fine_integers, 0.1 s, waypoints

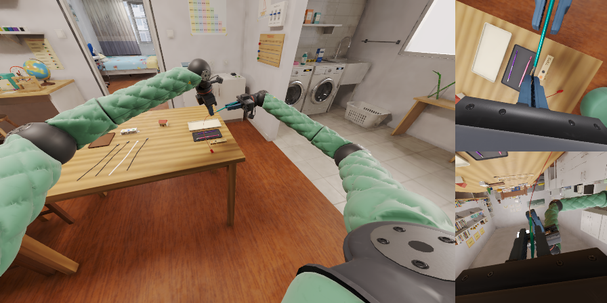R 829 -357 190, -1 100 -7, -100 -2 -7, 16. L 826 -262 179, 25 -25 -93, -97 -6 -25, 3. Camera 142 -42 487, 72 -33 -61, -41 -91 0
82873,-35684,19014,-13021,11958,11332,1562,82605,-26156,17889,22150,-21452,5732,335

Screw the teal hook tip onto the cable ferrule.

82812,-35616,19085,-13004,12051,11357,1562,82641,-26163,17864,22239,-21315,5745,25
